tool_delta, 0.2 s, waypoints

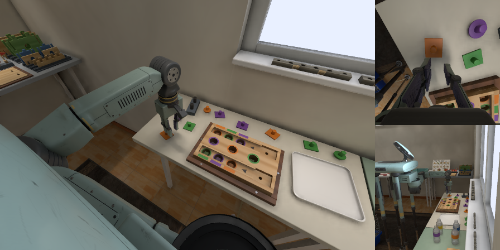R -63 451 405, 0 100 0, 75 0 66, 28. Base. Camera 514, 0 73 68, 100 0 0

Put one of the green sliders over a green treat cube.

R522494505501501501500 B500500500
